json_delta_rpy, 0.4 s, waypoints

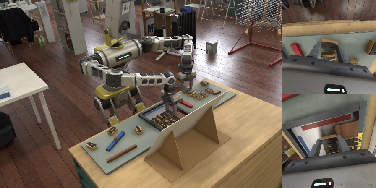R 475 44 46, 0 0 -100, 100 0 0, 53. L 359 292 42, -1 0 -100, 28 96 0, 50. Base. Camera 1405 -774 904, -71 48 -51, 60 79 -10

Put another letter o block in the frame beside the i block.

{"right": {"position": {"x": 1.1, "y": -5.2, "z": 26.6}, "rotation": {"roll": 0.0, "pitch": 0.0, "yaw": -0.1}}, "left": {"position": {"x": 0.5, "y": -0.4, "z": 15.0}, "rotation": {"roll": 0.0, "pitch": 0.0, "yaw": -0.3}, "grip": 0.38}, "base": {"forward": 0.2, "left": 0.0, "turn_left": 0.0}}
